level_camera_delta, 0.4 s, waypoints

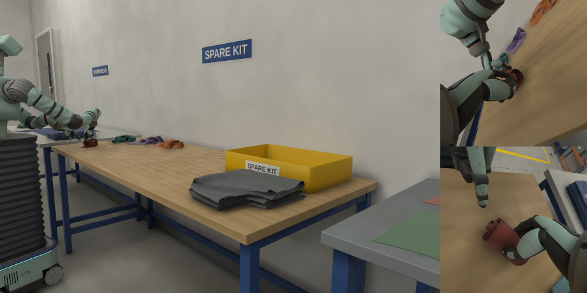R -875 316 2145, 30 94 -14, -85 33 40, 23, tips 13 23 104, 17 58 105, 3 58 104. L -958 295 2038, 12 98 14, -65 19 -73, 0, tips 28 -65 79, 24 -92 102, 5 -33 53. Base. Camera 349, 0 16 99, 100 0 0

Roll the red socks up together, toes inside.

R499498499487502474497t500503499i500498500m500499501 L488498497500500500500t500500500i500500500m500500500 B500500500
